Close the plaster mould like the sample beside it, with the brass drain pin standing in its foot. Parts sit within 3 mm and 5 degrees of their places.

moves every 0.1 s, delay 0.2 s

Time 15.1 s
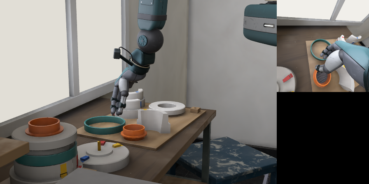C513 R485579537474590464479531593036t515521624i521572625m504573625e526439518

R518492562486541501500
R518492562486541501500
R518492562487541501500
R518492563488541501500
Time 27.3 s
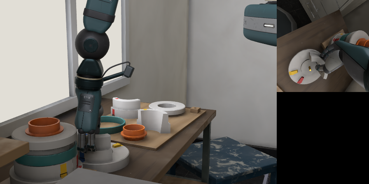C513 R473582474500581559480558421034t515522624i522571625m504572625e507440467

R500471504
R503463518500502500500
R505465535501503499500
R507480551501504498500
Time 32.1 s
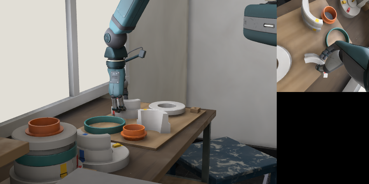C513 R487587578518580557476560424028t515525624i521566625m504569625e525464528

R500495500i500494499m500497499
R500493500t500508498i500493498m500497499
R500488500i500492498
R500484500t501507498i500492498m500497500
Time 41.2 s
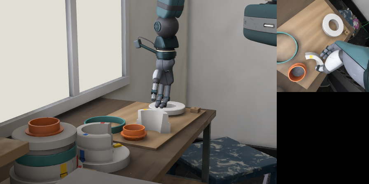C513 R515577548473580447536560571036t515521624i521572625m505572625e540435528

hold
R499500500
hold
hold
hold
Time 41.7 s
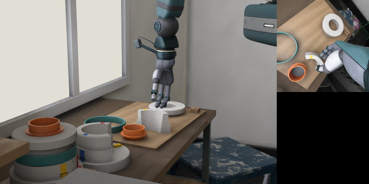C513 R514577548473580447536560571036t515521624i521572625m505572625e540435528

R500509500
R500519500
R500524500
R500522501
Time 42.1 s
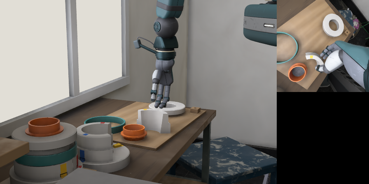C513 R514579548473580446536560571036t515521624i521572625m505572625e539438530

R500514500
hold
hold
Rt500505500i500497500m499496500
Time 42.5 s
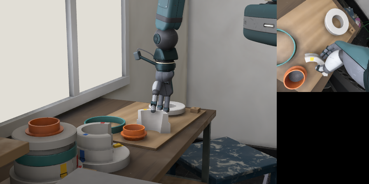C513 R514587548473580446536560571035t515521624i521572625m505571625e538444531

hold
Rt500505500i500496500m500496500
Rt500505500i500497500m500496500
Rt500499500i500497500m500496500
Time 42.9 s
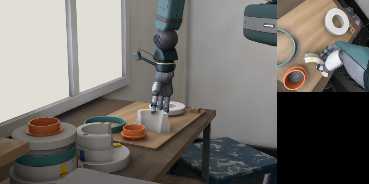C513 R514587548473580446536560571028t515525624i521569625m504567625e537444531

Rt500499500i500501500m500496500
Rm500496500
Rm500496500
Rm500496500
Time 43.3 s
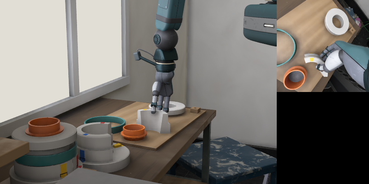C513 R514587548473580446536560571026t515525625i521569625m504562625e537444531

Rt500505499i500499500m500500499
Rt501511498i499495499m500499499
Rt501516496i499492498m500497498
Ri500492498
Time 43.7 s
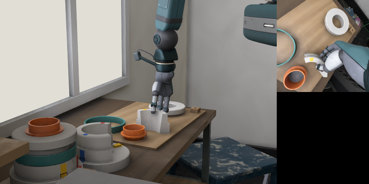C513 R514587548473580446536560571023t515527624i521568625m504562625e537444531

R501500500i500495499m501494498
R500499500m501492497
R500496499
R500493499i500496499
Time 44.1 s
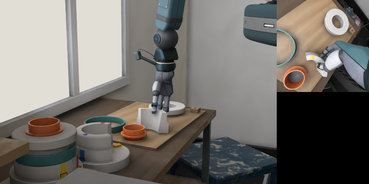C513 R514586548473580447536560571017t516531623i521563624m504562625e538443531

R500488500t499509498i500495499
R500484500m500494498
R500488500t499508498i500494498
R500495500m500493498
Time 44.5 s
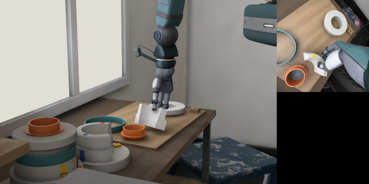C513 R514582548473580447536560571013t516533623i521563624m504560624e539439530

Rt500509498
hold
R500498498500501500500
R497493488499507499500t500511497i499494499m501493497
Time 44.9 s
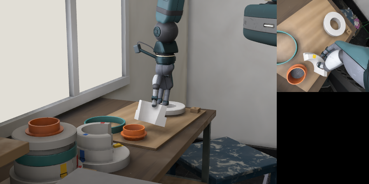C513 R514581548473580446536560571013t516533624i521562624m504559625e539438530

R492487475498514499500
R488481460498521498500
R485476450498525497500
R484474445498527496500
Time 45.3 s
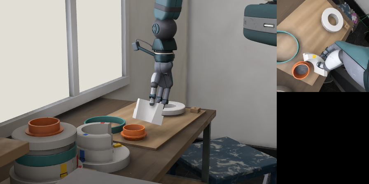C513 R511576539465580451549561563013t516533624i521562624m505559625e536433523

R483473445499526496500
R483473445500525496500
R483473445500524495500
R483474445501523494500
